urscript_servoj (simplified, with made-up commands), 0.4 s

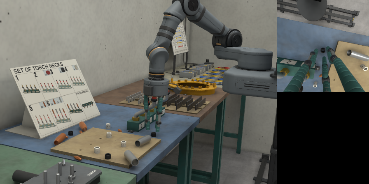R joints 30 -87 53 102 -7 29 -4, 402 240 29, 0 0 -100, -80 59 0, 36. Torso joints 890. Base. Camera -117 1579 475, 40 -89 -21, -91 -41 3
servoj([0.5233, -1.5217, 0.9216, 1.7872, -0.1307, 0.5023, -0.0616])
rq_move(184)
set_torso([0.890])
set_base([0.000, 0.000, 0.0000])

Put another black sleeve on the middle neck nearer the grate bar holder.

servoj([0.5230, -1.5193, 0.9890, 1.7674, -0.1153, 0.4446, -0.0491])
